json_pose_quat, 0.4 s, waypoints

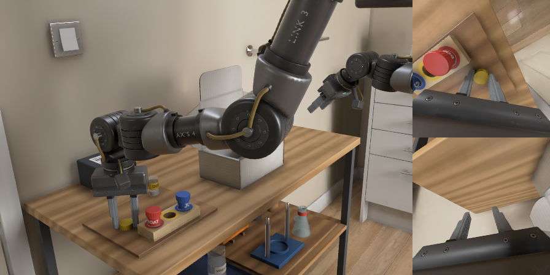R 512 -260 938, 71 0 -71, 0 100 0, 49. L 473 454 823, 0 0 -100, 57 82 0, 31. Base. Camera -248 773 1265, 75 -58 -32, -62 -79 -4
{"right": {"position": [0.512, -0.260, 0.938], "rotation": [0.383, -0.001, 0.924, 0.000], "gripper": 0.049}, "left": {"position": [0.473, 0.454, 0.823], "rotation": [0.001, 0.300, 0.954, -0.001], "gripper": 0.031}, "base": [0.000, 0.000, 0.000]}

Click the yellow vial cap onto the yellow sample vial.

{"right": {"rotation": [0.375, -0.001, 0.927, -0.002]}, "left": {"position": [0.482, 0.442, 0.877], "rotation": [-0.001, 0.295, 0.956, -0.001], "gripper": 0.000}, "base": [-0.001, 0.000, -0.001]}
